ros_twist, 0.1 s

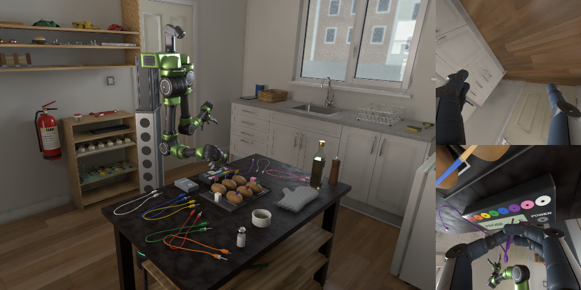R 345 -245 843, -11 62 -78, -93 -35 -14, 0, tips 0 -8 129, 12 1 127, -12 12 131. L 251 655 871, 29 59 -76, -89 -12 -44, 126, tips 0 75 145, 12 -74 147, -12 -74 147. Base. Camera 357 -1880 1549, -1 95 -32, 100 2 2

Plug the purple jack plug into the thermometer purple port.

right_twist: {linear: {x: -0.008, y: -0.036, z: -0.039}, angular: {x: 0.00, y: 0.00, z: 0.00}}
right_gripper: {position: 0.000}
right_thumb: {thumb_x: 0.000, thumb_y: 0.000, thumb_z: 0.000}
right_index: {index_x: 0.000, index_y: 0.000, index_z: 0.000}
right_middle: {middle_x: 0.000, middle_y: 0.000, middle_z: 0.000}
left_twist: {linear: {x: 0.000, y: 0.000, z: 0.000}, angular: {x: 0.00, y: 0.00, z: 0.00}}
left_gripper: {position: 0.126}
left_thumb: {thumb_x: 0.000, thumb_y: 0.000, thumb_z: 0.000}
left_index: {index_x: 0.000, index_y: 0.000, index_z: 0.000}
left_middle: {middle_x: 0.000, middle_y: 0.000, middle_z: 0.000}
cmd_vel: {linear: {x: 0.000, y: 0.000}, angular: {z: 0.00}}
